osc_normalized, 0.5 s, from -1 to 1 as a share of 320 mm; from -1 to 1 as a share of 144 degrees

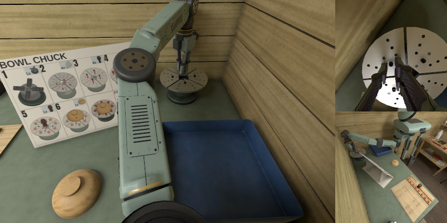R 879 -91 974, 0 0 -100, -77 -64 0, 16. Base. Head -2 45. Camera 237 -3 1331, 71 -2 -71, -3 -100 0

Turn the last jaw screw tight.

[0.006, 0.003, 0.000, 0.000, 0.000, -0.085, 1.00, 0.000, 0.000, 0.000, 0.000, 0.000]
